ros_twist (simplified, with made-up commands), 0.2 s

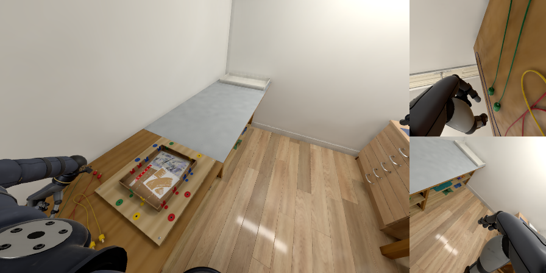R 460 -309 1279, 0 0 -100, 100 0 0, 96, tips 15 -12 123, 21 106 124, 4 106 125, -13 107 122, -28 104 102. L 114 691 854, -70 -37 -61, 46 -89 0, 14, tips 15 -27 125, 15 -67 126, 7 -43 74, -10 -40 66, -21 -39 60. Base. Head 20 40. Camera 130 29 1445, 72 26 -64, 34 -94 0

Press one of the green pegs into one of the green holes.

right_twist: {linear: {x: 0.000, y: 0.000, z: 0.000}, angular: {x: 0.00, y: 0.00, z: 0.00}}
right_gripper: {position: 0.096}
right_thumb: {thumb_x: 0.000, thumb_y: 0.000, thumb_z: 0.000}
right_index: {index_x: 0.000, index_y: 0.000, index_z: 0.000}
right_middle: {middle_x: 0.000, middle_y: 0.000, middle_z: 0.000}
right_ring: {ring_x: 0.000, ring_y: 0.000, ring_z: 0.000}
right_little: {little_x: 0.000, little_y: 0.000, little_z: 0.000}
left_twist: {linear: {x: 0.000, y: 0.000, z: 0.002}, angular: {x: 0.00, y: 0.00, z: 0.00}}
left_gripper: {position: 0.013}
left_thumb: {thumb_x: 0.000, thumb_y: 0.000, thumb_z: 0.000}
left_index: {index_x: 0.000, index_y: 0.000, index_z: 0.000}
left_middle: {middle_x: 0.000, middle_y: 0.000, middle_z: 0.000}
left_ring: {ring_x: 0.000, ring_y: 0.000, ring_z: 0.000}
left_little: {little_x: 0.000, little_y: 0.000, little_z: 0.000}
cmd_vel: {linear: {x: 0.000, y: 0.000}, angular: {z: 0.00}}
head: {pan: 0.00, tilt: 0.00}
